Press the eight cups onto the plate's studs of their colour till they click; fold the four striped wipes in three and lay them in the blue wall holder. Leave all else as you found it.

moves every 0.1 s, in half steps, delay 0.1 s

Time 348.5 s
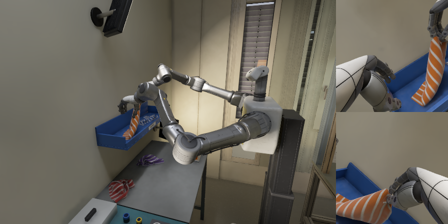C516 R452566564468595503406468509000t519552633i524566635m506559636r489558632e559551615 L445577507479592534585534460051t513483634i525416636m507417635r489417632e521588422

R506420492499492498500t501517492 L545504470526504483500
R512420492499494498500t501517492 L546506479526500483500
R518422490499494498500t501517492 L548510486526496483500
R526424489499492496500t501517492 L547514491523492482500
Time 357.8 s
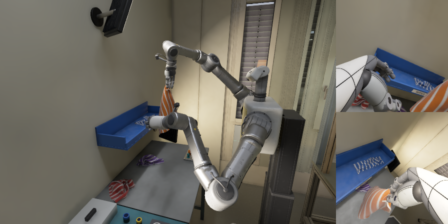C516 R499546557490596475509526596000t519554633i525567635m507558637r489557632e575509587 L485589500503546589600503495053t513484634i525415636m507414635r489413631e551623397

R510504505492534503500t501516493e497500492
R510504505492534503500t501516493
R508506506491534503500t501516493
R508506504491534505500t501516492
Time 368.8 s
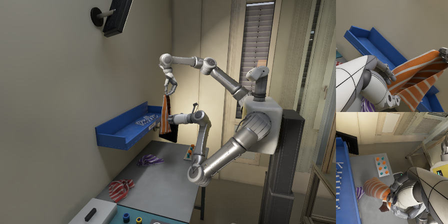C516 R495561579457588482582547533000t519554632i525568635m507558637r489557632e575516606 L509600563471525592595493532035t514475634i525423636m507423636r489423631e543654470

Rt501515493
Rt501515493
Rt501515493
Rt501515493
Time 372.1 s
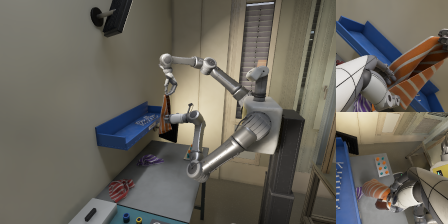C516 R495561579457588482582547533000t519554632i525568635m507558637r489557632e575516606 L503604576471525592595493532035t514475634i525423636m507423636r489423631e542652477

Rt501515493
Rt501515493 Lt500499500i500502500m500501500
Rt501515493 Lt501496500i500505500m500505500r500504500
Rt501515493 Lt501495500i500507500m500506500r500505500
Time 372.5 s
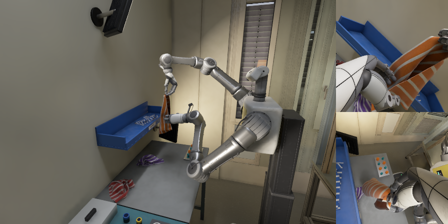C516 R495561579457588482582547533000t519554632i525568635m507558637r489557632e575516606 L503604576471525592595493532034t514475634i525425636m507424636r489423631e542652477

Rt501515493 Lt501495500i500507499m500506499r500505500
Rt501515493 Lt501496500i500507499m500506499r500505500
Rt501515493 Lt501496500i500506500m500505500r500505500
Rt501515493 Lm500504500r500505500
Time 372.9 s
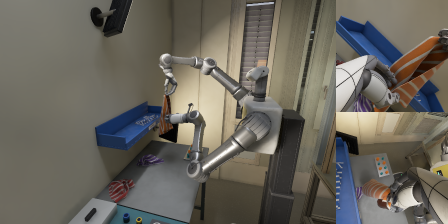C516 R495561579457588482582547533000t519554632i525568635m507558637r489557632e575516606 L503604576471525592595493532019t515469634i525434635m506432635r489430631e542652477

Rt501515493 Lt501496500i500505500m500504500r500505500
Rt501515493 Lt501496500i500506500m500505500r500505500
Rt501515493 Lt501496500i500506500m500505500r500505500
Rt501515493 Lt501496500i500506500m500505500r500505500
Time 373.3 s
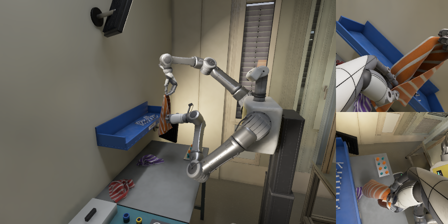C516 R495561579457588482582547533000t519554632i525568635m507558637r489557632e575516606 L503604576471525592595493532009t516464634i525440636m506438635r489436631e542652477

Rt501515493 Lt501496500i500506499m500505500r500505500
Rt501515493 Lt501496500i500506499m500505500r500505500
Rt501515493 Lt501496500m500505500r500505500
Rt501515493 Lt501495500m500505500r500505500
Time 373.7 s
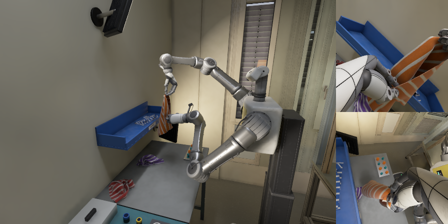C516 R495561579457588482582547533000t519554632i525568635m507558637r489557632e575516606 L503604576471525592595493532000t517461635i525446636m507444636r489443631e542652477

Rt501515493 Lt501494500m500505500r500505500
Rt501515493 Lt501496499m500502499
Rt501515493 Lt502487496i498508497m499505497
Rt501515493 Lt503478492i497512495m499508496
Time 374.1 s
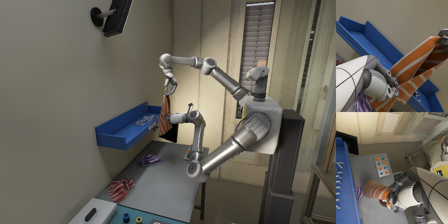C516 R495561579457588482582547533000t519554632i525568635m507558637r489557632e575516606 L503604576471525592595493532000t517461636i526446636m507446636r489448631e542652477

Rt501515493 Lt503474490i496514494m499509496
Rt501515493 Lt503474490
Rt501515493 Lt503474490
Rt501515493 Lt503475490
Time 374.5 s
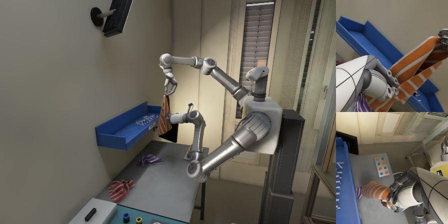C516 R495561579457588482582547533000t519554632i525568635m507558637r489557632e575516606 L503604576471525592595493532000t517459635i528448635m506446636r489448631e542652477

Rt501515493 Lt503476490
Rt501515493 Lt503476490
Rt501515493 Lt503476490
Rt501515493 Lt503476491
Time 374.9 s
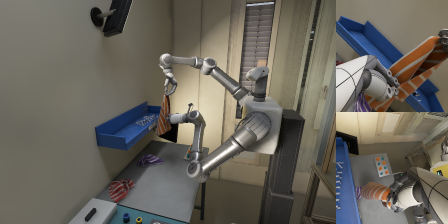C516 R495561579457588482582547533000t519554632i525568635m507558637r489557632e575516606 L503604576471525592595493532000t517458635i528448635m506447636r489448631e542652477

Rt501515493 Lt503476491
Rt501515493 Lt503476491
Rt501515493 Lt503476490
Rt501515493 Lt503476490
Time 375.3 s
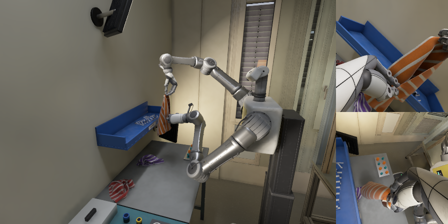C516 R495561579457588482582547533000t519554632i525568635m507558637r489557632e575516606 L503604576471525592595493532000t517458635i528448635m506446636r489448631e542652477

Rt501515493 Lt503476490
Rt501515493 Lt503476490
Rt501515493 Lt503476490
Rt501515493 Lt503476490
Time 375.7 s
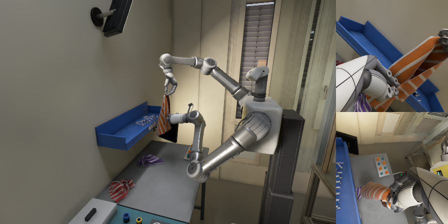C516 R495561579457588482582547533000t519554632i525568635m507558637r489557632e575516606 L503604576471525592595493532000t517458635i528448635m506446636r489448631e542652477

Rt501515493 Lt503476490
Rt501515493 Lt503476490
Rt501515493 Lt503476490
R504498499497500503500t501515493 Lt503476490
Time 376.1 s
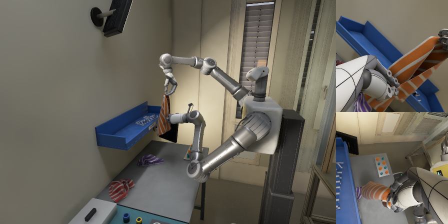C516 R495561579457588482582547533000t519554632i525568635m507558637r489557632e575516606 L503604576471525592595493532000t517458635i528448635m506446636r489448631e542652477

R504500501486500509500t501515493 Lt503476490
R507500502477502514500t501515493 L502498499t503476490
R508500506473504515500t501515493 Lt503476490
R506498506472504516500t501515493e525510555 Lt503476490
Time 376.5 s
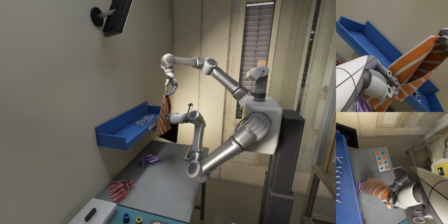C516 R495561579451583474579556526000t519554632i525568635m507558637r489557632e577516612 L503604576471525592595493531000t517458635i528448635m506446636r489448631e542652477

R505500503472504516500t501515493 Lt503476490
R504500501471506514500t501515493 L501496496t503476490
R504500501472508511500t501515493 Lt503476490
R504498501472508511500t501515493 Lt503476490
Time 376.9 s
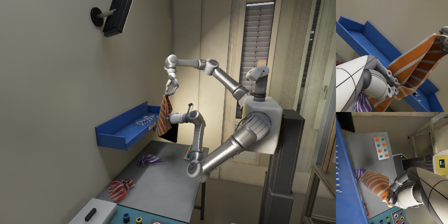C516 R495561579441571461573567511000t519555632i525568635m507558637r489557632e584518624 L503604576471525592595493532000t517458635i528448635m506446636r489448631e542652477

R504500499470508510500t501515493 L501496497t503476490
R504498499470508510500t501515493 Lt503476490
R504500501472510509500t501515493 L501494497t503476490
R504498499471510508500t501515493 Lt503476490
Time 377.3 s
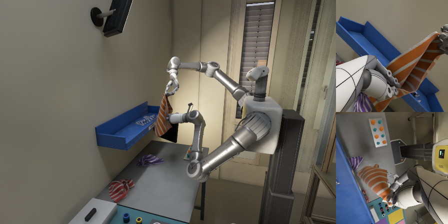C516 R495561579434557452568573492000t519555632i525568635m507558637r489557632e588523634 L502603576471525592595493532000t517458635i528448635m506446636r489448631e542652477

R503498497470510506500t501515493 L501494496t503476490
R501500497470510506500t501515493 Lt503476490
R501498497470512506500t501515493 L498496494t503476490
R503498497470512504500t501515493e516528530 L499496496t503476490
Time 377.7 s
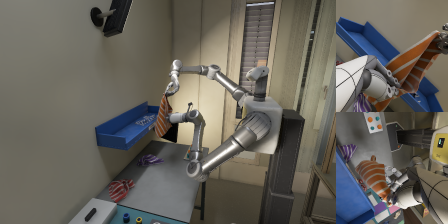C516 R495560579427544447564572472000t519555632i525568635m507558637r489557632e592529642 L502603576471525592595493532000t517458635i528448635m506446636r489448631e541651477

R503498495472512503500t501515493 L501494496t503476490
R503498495472512503500t501515493 L501494496t503476490
R503498495471512501500t501515493 L500494494t503476490
R501498496471512501500t501515493 L499494496t503476490
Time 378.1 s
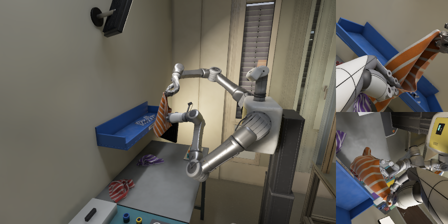C516 R495559579422531446559565452000t519555632i525568635m507558637r489557632e596534648 L502602575471525592595493532000t517458635i528448635m506446636r489448631e541651477

R501498496470514499500t501515493 L499494496t503476490
R503496495472514499500t501515493 L501494496t503476490
R503496495472514499500t501515493 L500494494t503476490
R502496493472514499500t501515493 L500494494t503476490
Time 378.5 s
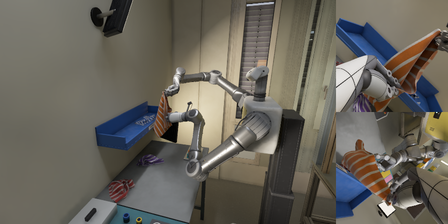C516 R494559579417522449554553434000t519555632i525568635m507558637r489557632e599540653 L501601575471525592595493532000t517458635i528448635m506446636r489448631e541651477

R501496491472512497500t501515493 L500494494t503476490
R500496494472512497500t501515493 L497492492t503476490
R500494494473514496500t501515493 L497492491498500501500t503476490
R502494493473514494500t501515493 L496494489496500501500t503476490
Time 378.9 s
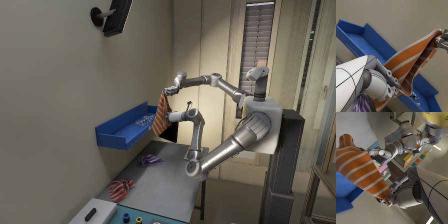C516 R493558578412514454548537420000t519555632i525568635m507558637r489557632e602547657 L500600574471525592595493532000t517458635i528448635m506446636r489448631e540650477

R501494491473514494500t501515493 L496494487494502502500t503476490
R501496491473514494500t501515493 L494492483494502502500t503476490
R499494492472514492500t501515493 L491492480492504503500t503476490
R500494494474514492500t501515493 L490492476491504503500t503476490e479480473
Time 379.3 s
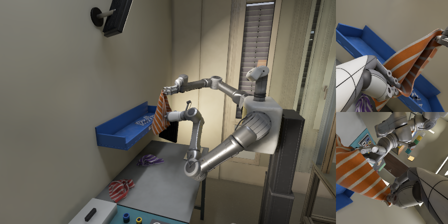C516 R493557577409511461540518410000t519555632i525568635m507558637r489557632e603553660 L499599572472528592595495531000t517458635i528448635m506446636r489448631e538649475

R500494494474514492500t501515493 L489492474489504504500t503476490
R501492491474516492500t501515493 L489490472487504504500t503476490
R501492491473516490500t501515493 L488488470485506505500t503476490
R501492491473514490500t501515493 L485486469485506505500t503476490
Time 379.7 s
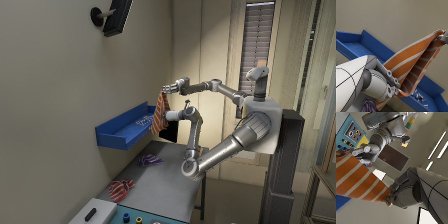C516 R492556577405511469531498405000t519555632i525568635m507558637r489557632e604559662 L496598567474536590596501528000t517458635i528448635m506446636r489448631e534645469

R499494492475514489500t501515493 L485486467485506505500t503476490
R500494494475514489500t501515493 L484486465483506506500t503476491
R501492491475514489500t501515493 L484484463481508506500t503476491e473460456
R499492492475516489500t501515493 L484480463481508506500t503476490i493512495e473458456
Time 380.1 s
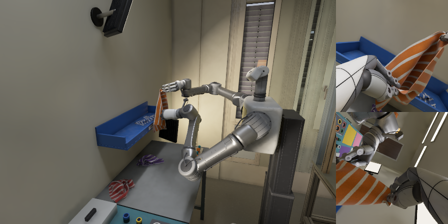C516 R492555577404515477520478404000t519555632i525568635m507558637r489557632e603566663 L493596561476545586597508523000t517458635i528448635m506446636r489448631e530639462

R499492492477516489500t501515493 L484476463479508507500t503476490e473454458
R499492492477514487500t501515493 L483476461478508505500t503477490e476456460
R500490494477514487500t501515493 L483472461479508507500t503477491i497515494e476450460
R500492494477516487500t501515493 L483474461477508508500t503477491
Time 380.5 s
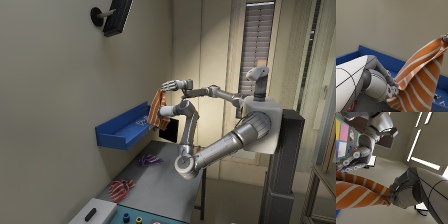C516 R491554576403521484507461408000t519555632i525568635m507558637r489557632e601573663 L489592553479557580598514515000t517457635i523446636m506448636r489448631e524630454

R500492494477516487500t501515493 L482468464477508508500t503477491
R500492494479512488500t501515493 L485472469481506506500t503477491
R503494495489506493500t501515493 L494482481491504503500t503477491
Rt501515493 Lt503477491
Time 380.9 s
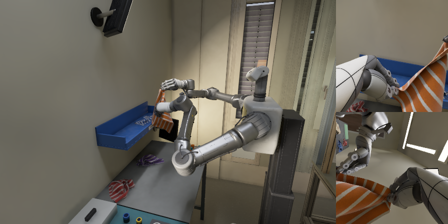C516 R491553575405528489494447415000t519555632i525568635m507558637r489557632e598578662 L486587546480566572597521508000t517457635i526447635m506447636r489448631e520620446

Rt501515493 Lt503477491
Rt501515493 Lt503477491
R502498499t501515493 Lt503477491
Rt501515493 Lt503477491
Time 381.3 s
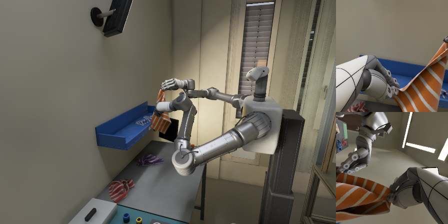C516 R491553575405528490494447415000t519555632i525568635m507558637r489557632e598578662 L486587546480567572598521507000t517457635i526447635m506447636r489448631e520619446

Rt501515493 Lt503477491
Rt501515493 Lt503477491
Rt501515493 Lt503477491
Rt501515493 Lt503477491
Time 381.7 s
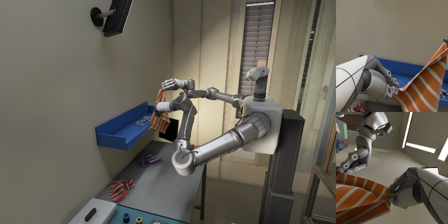C516 R491553575405528490494448415000t519555632i525568635m507558637r489557632e598578661 L486587546480567572598521507000t517457635i526447635m506447636r489448631e520619446

Rt501515493 Lt503477491
Rt501515493 Lt503477491
Rt501515493 Lt503477491
Rt501515493 Lt503477491
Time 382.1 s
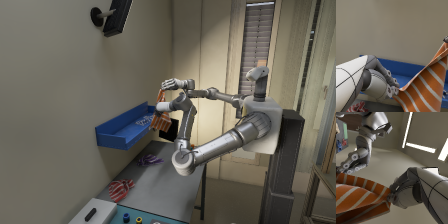C516 R491553575405528490494448415000t519555632i525568635m507558637r489557632e598578662 L486587546480567572598521507000t517457635i526447635m506447636r489448631e520619446

Rt501515493 Lt503477491
Rt501515493 Lt503477491
Rt501515493 Lt503477491
Rt501515493 Lt503477491
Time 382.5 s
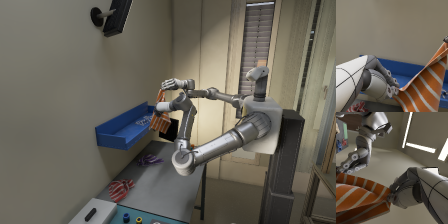C516 R491553575405528490494448415000t519555632i525568635m507558637r489557632e598578662 L486587546480567572598521507000t517457635i526447635m506447636r489448631e520619446

Rt501515493 Lt503477491
Rt501515493 Lt503477491
Rt501515493 Lt503477491
Rt501515493 Lt503477491
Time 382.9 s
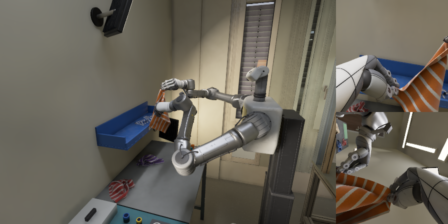C516 R491553575405528490494448415000t519555632i525568635m507558637r489557632e598578662 L486587546480567572598521507000t517457635i526447635m506447636r489448631e520619446

Rt501515493 Lt503477491
Rt501515493 Lt503477491
Rt501515493 Lt503477491
Rt501515493 Lt503477491
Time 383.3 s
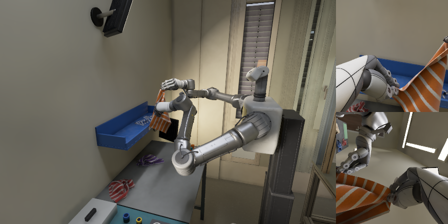C516 R491553575405528490494448415000t519555632i525568635m507558637r489557632e598578662 L486587546480567572598521507000t517457635i526447635m506447636r489448631e520619446

Rt501515493 Lt503477491
Rt501515493 Lt503477491
Rt501515493 Lt503477491
Rt501515493 Lt503477491
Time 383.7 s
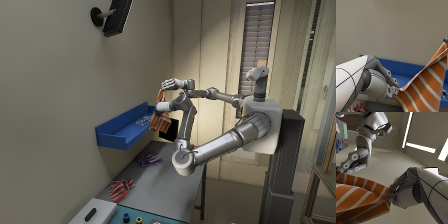C516 R491553575405528490494448415000t519555632i525568635m507558637r489557632e598578662 L486587546480567572598521507000t517457635i526447635m506447636r489448631e520619446

Rt501515493 Lt503477491
Rt501515493 Lt503477491
Rt501515493 Lt503477491
Rt501515493 Lt503477491
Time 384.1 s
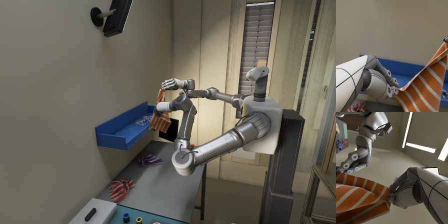C516 R491553575405528490494448415000t519555632i525568635m507558637r489557632e598578662 L486587546480567572598521507000t517457635i526447635m506447636r489448631e520619446

Rt501515493 Lt503477491
R503498497497502499500t501515493 L503496497498500501500t503477491
R501494497490508495500t501515493 L496484487491504503500t503477491
R499492496482512489500t501515493 L489470474482506508500t503477491
R498492494478514484500t501515493 L485460467478508509500t503477491
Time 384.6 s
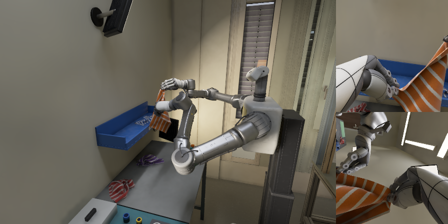C516 R491553575405530492490444418000t519555632i525568635m507558637r489557632e597579661 L485585544480569569597522505000t517457635i526447635m506447636r489448631e519617445

R498490494477516482500t501515493e474512485 L485458467477508508500t503477491
R500490494480516484500t501515493 L485458469477510506500t503477491
R501490496480516484500t501515493 L487456473477510508500t503477491
R501492496479516482500t501515493 L487454475477508508500t503477491
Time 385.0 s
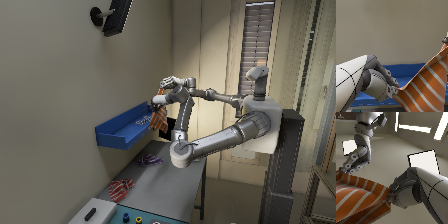C516 R490552575409541496474434429000t519555632i525568635m507558637r489557632e593581659 L481578538481579558596528494000t517457635i526447635m506447636r489448631e517605440

R499490496481516481500t501515493 L489454478477508508500t503477491
R499490498481516481500t501515493 L489454480477508508500t503477491
R501490496481516481500t501515493 L492454482477508508500t503477491
R501492496481516481500t501515493 L492454484479508507500t503477491
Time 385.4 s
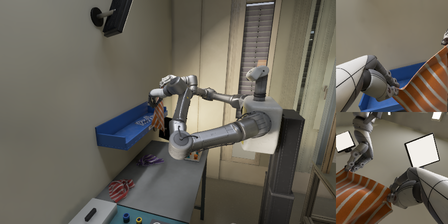C516 R489551574415553499457430443000t519555632i525568635m507558637r489557632e589578656 L478569533479587546594531484000t517457635i526447635m506447636r489448631e515593437

R501492497483516480500t501515493 L494454487481508506500t503477491
R499492498483516480500t501515493 L494454489481506506500t503477491
R499490498483516480500t501515493 L494456489481506506500t503477491
R499492498484516478500t501515493 L496458493484506508500t503477491
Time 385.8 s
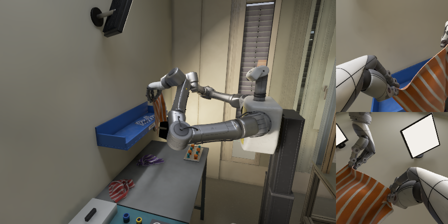C516 R489550574423564500442431458000t519555632i525568635m507558637r489557632e584574653 L476560530477591534591532475000t517457635i526447635m506447636r489448631e514582438

R501492497484516478500t501515493 L496460495484506508500t503477491
R499492496486516477500t501515493 L499462496485506505500t503477491
R499492498486518477500t501515493 L499464496485506505500t503477491
R499492498488518477500t501515493e482464478 L499468498487506504500t503477491
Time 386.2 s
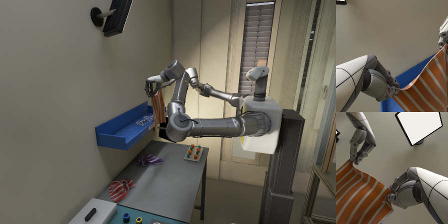C516 R488549574435576501427438473000t519555632i525568635m507558637r489557632e580568649 L475553528475594524589532467000t517457635i526447635m506447636r489448631e514573440

R499492498489518478500t501515493e484464478 L500472500489504504500t503477491
R499492498489516478500t501515493 L500474500489504506500t503477491e501472510
R500492500488518477500t501515493 L500476500491504505500t503477491
R500494500490518476500t501515493 L502480499492502503500t503477491
